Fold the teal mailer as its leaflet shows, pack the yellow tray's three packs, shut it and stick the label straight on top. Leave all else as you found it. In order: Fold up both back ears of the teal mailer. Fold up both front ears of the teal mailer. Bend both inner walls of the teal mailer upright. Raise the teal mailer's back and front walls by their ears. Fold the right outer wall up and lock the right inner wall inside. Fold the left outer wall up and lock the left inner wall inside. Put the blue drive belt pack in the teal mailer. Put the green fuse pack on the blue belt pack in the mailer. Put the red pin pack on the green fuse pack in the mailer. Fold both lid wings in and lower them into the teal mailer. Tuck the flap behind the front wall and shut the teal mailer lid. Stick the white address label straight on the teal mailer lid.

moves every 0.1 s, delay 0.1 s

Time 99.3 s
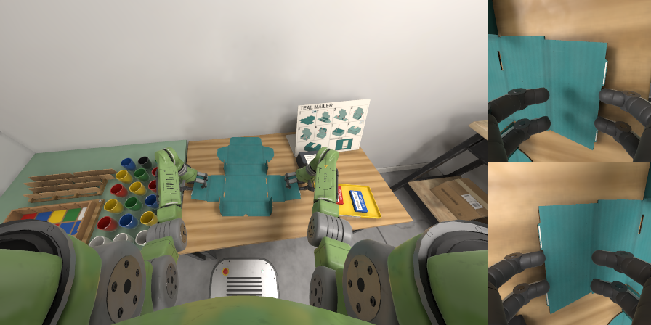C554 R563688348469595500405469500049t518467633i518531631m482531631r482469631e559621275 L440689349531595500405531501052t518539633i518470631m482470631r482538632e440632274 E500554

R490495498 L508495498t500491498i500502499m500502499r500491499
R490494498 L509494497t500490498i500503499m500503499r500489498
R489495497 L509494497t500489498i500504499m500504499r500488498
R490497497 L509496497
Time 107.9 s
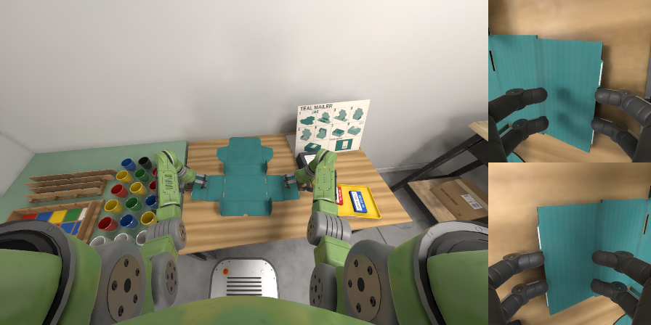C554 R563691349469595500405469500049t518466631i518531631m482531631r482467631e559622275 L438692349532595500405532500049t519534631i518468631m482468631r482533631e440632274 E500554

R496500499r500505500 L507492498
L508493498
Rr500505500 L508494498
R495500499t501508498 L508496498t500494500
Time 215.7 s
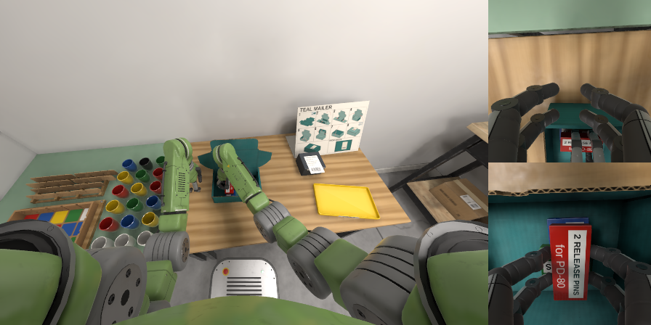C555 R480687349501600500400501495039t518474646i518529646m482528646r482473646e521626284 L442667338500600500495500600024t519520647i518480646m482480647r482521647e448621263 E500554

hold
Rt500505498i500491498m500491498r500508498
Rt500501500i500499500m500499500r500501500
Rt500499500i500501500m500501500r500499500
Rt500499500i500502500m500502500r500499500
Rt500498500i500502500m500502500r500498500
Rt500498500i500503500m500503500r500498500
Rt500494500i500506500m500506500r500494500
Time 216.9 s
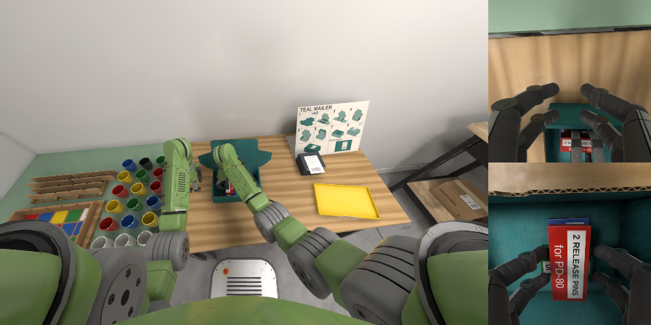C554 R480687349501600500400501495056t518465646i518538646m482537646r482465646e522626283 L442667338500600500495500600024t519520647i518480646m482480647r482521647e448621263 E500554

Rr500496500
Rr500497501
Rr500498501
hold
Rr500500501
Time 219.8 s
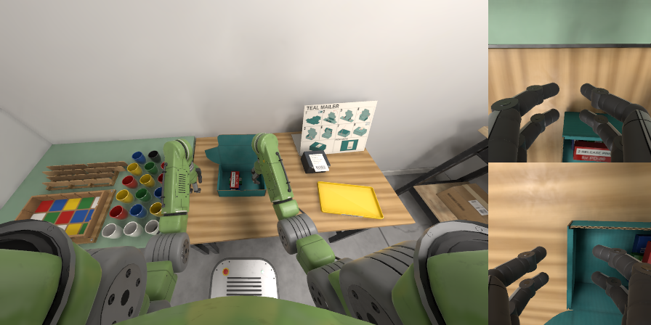C555 R524670348511599501401511495054t518465646i518535646m482535646r482464647e539627276 L442668337500600500495500600024t519520647i518480646m482480647r482521647e448622264 E500554

hold
hold
hold
hold
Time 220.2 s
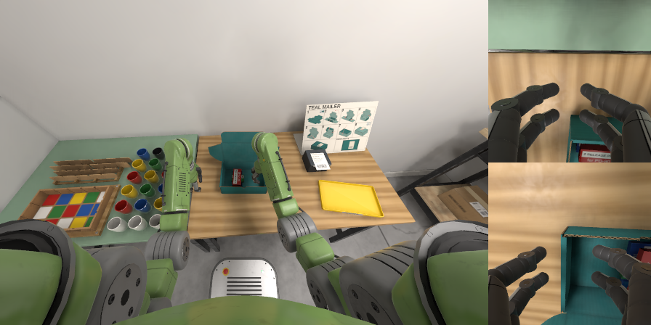C555 R524670349511599500401511495054t518465646i518535646m482535646r482464647e538627276 L442669339500600500495500600024t519520647i518480646m482480647r482521647e448622263 E500554

hold
hold
hold
hold
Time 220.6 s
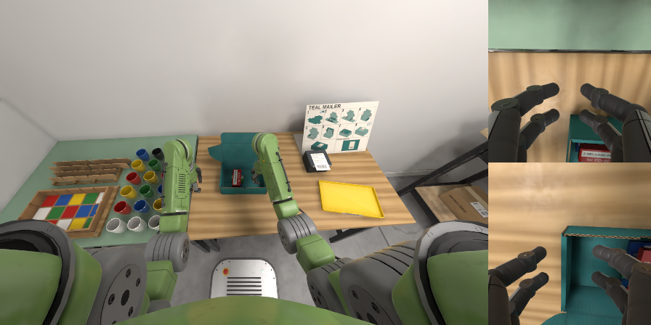C554 R524669348511599501401511495054t518465646i518535646m482535646r482464647e538627276 L442668338500600500495500600024t519520647i518480646m482480647r482521647e448622264 E500554

hold
R509498502500495502500t500501500i500499500m500499500r500502500 L499498503500500499500t500502500i500498501m500498500r500501500
R520493501500489504500t500507500i500493500m500493500r500508500 L497494501500500498500
R535488501500480506500t500512500i500488500m500488500r500512500 L494489501500501496500i500499500
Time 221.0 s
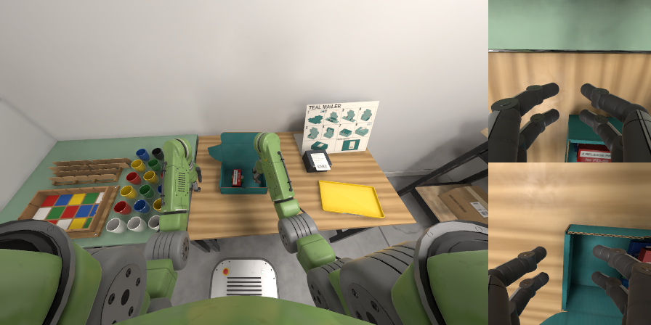C555 R527669348509600501401509490053t518466646i518535646m482535646r482465647e539627275 L442668339501600500495500600026t519521647i518479647m482479647r482521647e448622263 E500554

R547485503500473508500t500511500i500488500m500488500r500512499 L492486503500501495500
R555483506501469509500t500504499i500494499m500494499r500507498 L491485506500501494500
R556483509500467510500t500514495i500479493m500479493r500522492 L491485509500501494500
R549483513500466509500t500501500i500498500m500498500r500501500 L492485515500501495500
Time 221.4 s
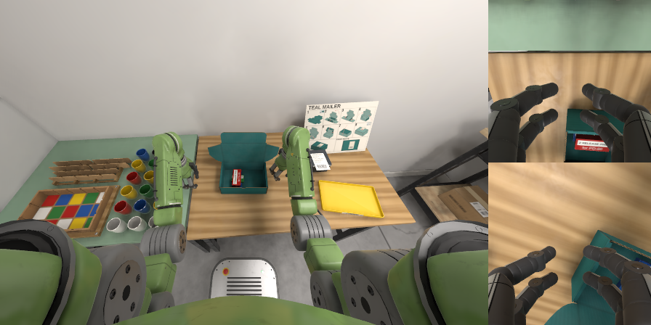C554 R546663352496600503412498452031t518476646i518524646m482524646r482477646e547624276 L438662342509600500497501600027t519522647i518478646m482478647r482522647e445619267 E500554

R538483518502466508500t500509498i500488497m500488497r500511497 L495484523500501495500
R521482526503466506500t500495503i500508504m500508504r500491504 L499483536500501496500
R507482534504466504500i500506502 L503483546500501496500
R497482539505467503500 L506483553500501497500
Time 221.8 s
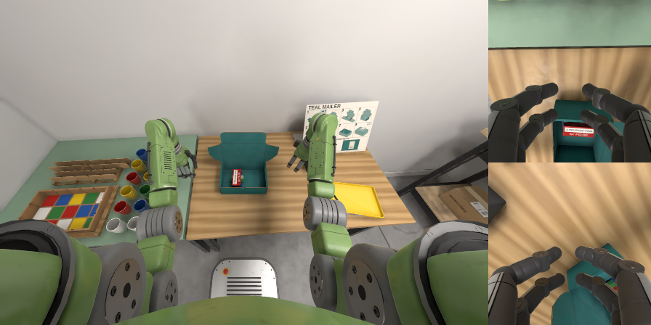C554 R559656361484599499446491416018t518482645i518516645m482516645r482484645e555615285 L437656354515599499498502600027t519522647i518478646m482478647r482522647e442613278 E500554

R493483540506468503500 L508483555500501497500
R487485536506471502500t500499500m500501500 L512485550501501497500
R481489529505476502500 L518488541501501498500
R472494517504484501500 L528494525
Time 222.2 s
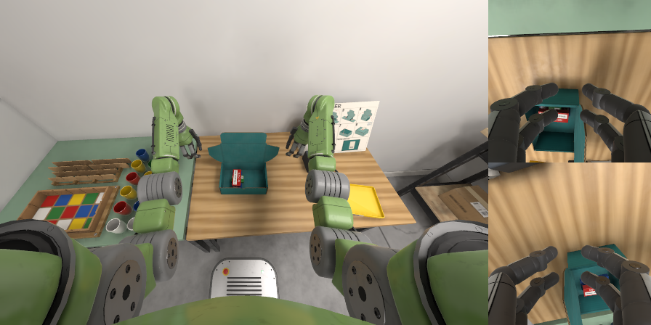C555 R556650376480598498488495401027t518478647i518522646m482522647r482478647e557603300 L441650375520598497500503600027t519522647i518478646m482478647r482522647e440603299 E500554

R466499507503492501500 L535499511
R464502501 L536502502
R468502498501499500500 L532502499501500499500
R476501498 L524502498
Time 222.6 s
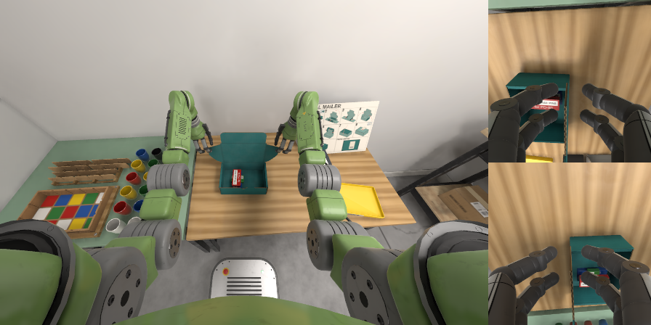C555 R542650380479598498499498400028t518478647i518522646m482522647r482478647e552601305 L455649381520598497501503600027t519522647i518478646m482478647r482522647e445600306 E500554

R485502499 L515502499
R493500500 L507500499
L502499499
hold
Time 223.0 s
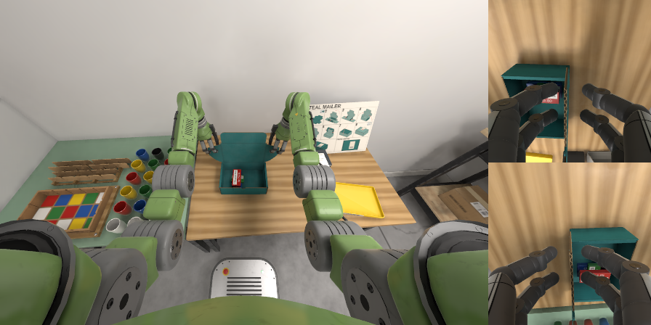C555 R536650380479598498500498400028t518478647i518522646m482522647r482478647e549602305 L461650380521598497501503600027t519522647i518478646m482478647r482522647e449602305 E500554

hold
R500499498
hold
R499500498
L500499498
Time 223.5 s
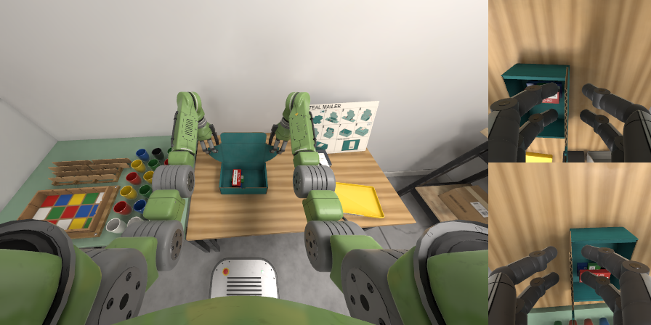C555 R536650380479598498500498400028t518478647i518522646m482522647r482478647e549602305 L461650381521598498501502600027t519522647i518478646m482478647r482522647e448602305 E500554

R500499498
hold
hold
R500499498
Rt500505500i500496500m500495500r500505500 Lt500495500i500505500m500506500r500494500
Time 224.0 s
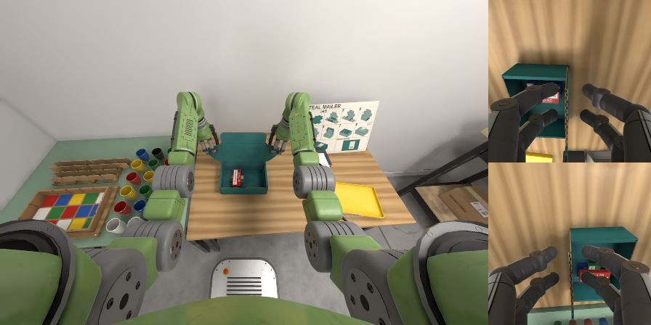C555 R536650380479598498500498400028t518478647i518522646m482522647r482478647e548602304 L461650380521598498501502600027t519522647i518478646m482478647r482522647e448602305 E500554

hold
Rt500505500i500496500m500495500r500505500 Lt500495500r500494500
Rt500505500i500496500m500495500r500505500 Lt500495500i500505500m500506500r500494499
Rt500505500i500496500m500495500r500505500 Lt500495500i500505500m500506500r500494500
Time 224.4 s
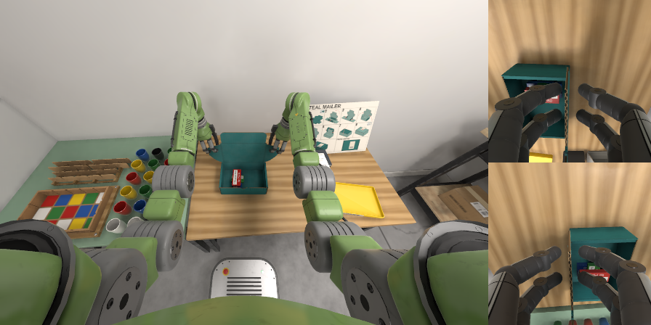C555 R536650380479598498500498400019t518483647i518518646m482517647r482483647e548602304 L461650380521598498501502600018t519517647i518483646m482483647r482516647e448602305 E500554

Rt500505500i500496500m500495500r500505500 Lt500495500m500506500r500494500
Rt500505500i500496500m500495500r500505500 Lt500495500i500505500m500506500r500495500
Rt500505500i500496500m500495500r500505500 Lt500495500i500505500m500506500r500494500
Rt500505500i500496500m500495500r500505500 Lt500495500i500505500m500506499r500494499
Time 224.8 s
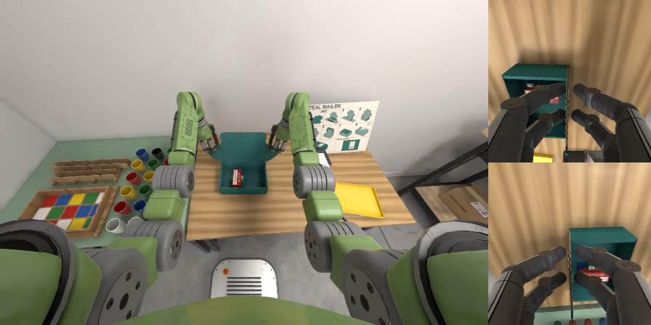C555 R536650380479598498500498400008t518490647i518514646m482512647r482488647e548602304 L461650380521598498501502600006t519511647i518488647m482489647r482510647e448602305 E500554

Rt500505500i500496500m500494500r500505500 Lt500495500i500505500m500501499r500495500
Rt500504500i500496500m500494500r500505500 L500499499t500496500i500505500r500499499
Rt500500499i500495500m500499499 Lt500494497i500510496m500512495r500489495
Rt500502499i500499500m500496498r500502499 Lt500483489i500527484m500530483r500473483
Rt500514493i500483491m500479489r500519490 Lt500472481i500540470m500542470r500460470
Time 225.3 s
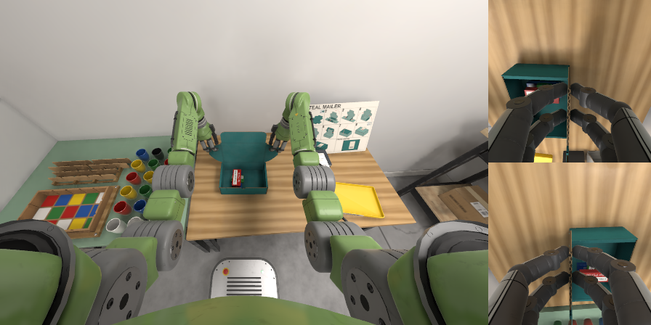C555 R536650380479598498500498400001t518493647i518510647m482509648r482492648e548602304 L461650380521598498501502600000t519507647i518491647m482491647r482507647e448602305 E500554

Rt500526485i500468479m500464477r500534477 Lt500470479i500541467m500543467r500458466
Rt500532478i500459468m500455465r500543465 Lt500471480
Rr500542466
Rt500530479m500457466
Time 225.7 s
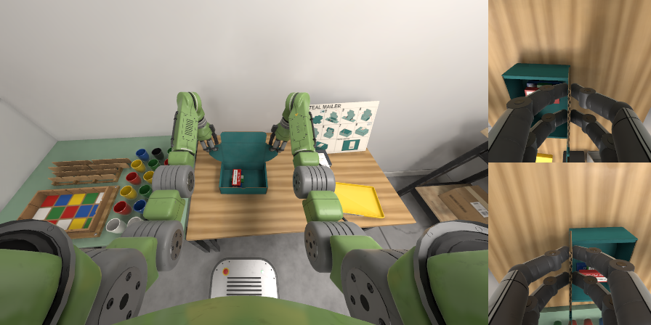C555 R536650380479598498500498400000t518496646i518508645m482507646r482495646e548602304 L461650380521598497501502600000t519505645i518493646m482494646r482506646e448602305 E500554

Rr500541467
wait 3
R500499498500501500500 L500498498500499500500
R500499498500503500500 L500498497500497500500
R500498495500509500500 L500498495500491501500
R500498491499519500500 L500498492500481501500
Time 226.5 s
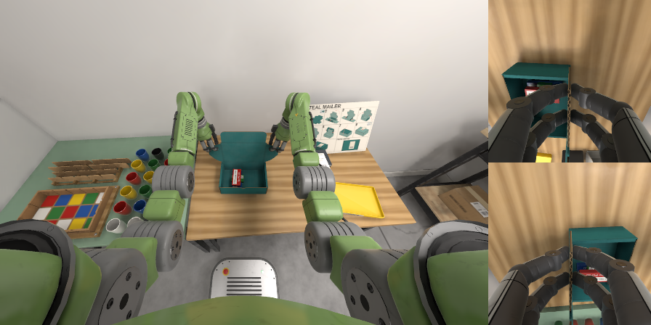C555 R536650380479598499497498400000t518496646i518508645m482507646r482495646e548603303 L461650380521598498497502600000t519505645i518493646m482494646r482506646e448603304 E500554

R499498488499527500500 L500498488500473500500
R498498487500531500500 L501498486501470499500
R498499486501532501500 L502499486501468499500
R498500486501533501500 L502500486501467499500
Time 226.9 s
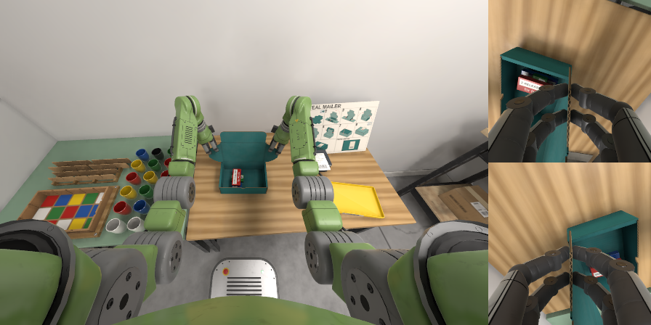C555 R535650376480598505464498407000t518496646i518508645m482507647r482495646e548609298 L461650377521598506465502594000t519505645i518493646m482493646r482505646e449609298 E500554

R497500486502533501500 L503501487502467499500
R497501486502533502500 L504501487502467499500r500460468
R496501487503533502500 L505501486502467498500
R494501487503534502500i500460470m500455465r500539469 L506501487503466497500
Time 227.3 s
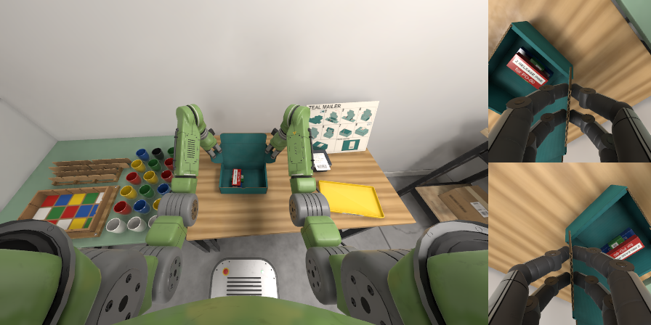C555 R533650371483597517426499433000t518496646i518508645m482508647r482496646e546618288 L463650372517597517427501568000t518505645i518494645m482492646r482504645e451618289 E500554

R493502488503534503500 L506502488503466497500
R493502489503534503500 L507502489503466497500r500462470
R492502490504533503500 L508503490504467497500
R492503490505533504500r500537470 L509503490505467496500
